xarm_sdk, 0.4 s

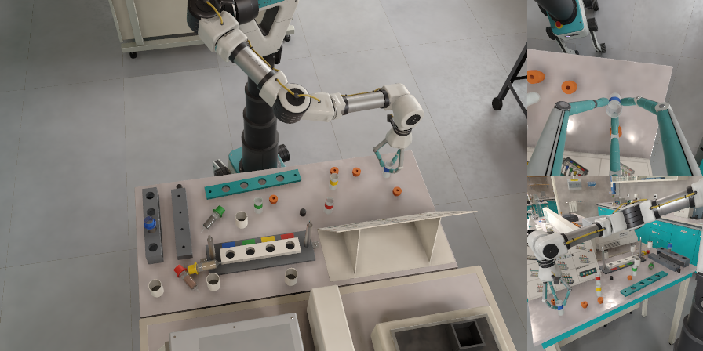R 512 260 59, 0 0 -100, 64 77 0, 26, tips 0 -21 200, 16 9 200, -16 9 200. Base. Camera 1296 -630 1624, -50 25 -83, 44 90 1
arm.set_servo_cartesian([512.3, 260.2, 59.0, -180.0, 0.3, 140.2])
arm.set_gripper_position(124)
arm.move_thumb(0.0, -20.8, 199.8)
arm.move_index(16.0, 8.7, 199.6)
arm.move_middle(-16.3, 8.8, 199.6)
base.move(0.0, 0.0, 0.0)

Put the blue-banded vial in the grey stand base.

arm.set_servo_cartesian([512.4, 260.1, 58.9, -180.0, 0.3, 140.2])
arm.set_gripper_position(41)
arm.move_thumb(0.0, -8.2, 195.8)
arm.move_index(0.0, -0.3, 193.6)
arm.move_middle(0.7, -0.2, 193.6)
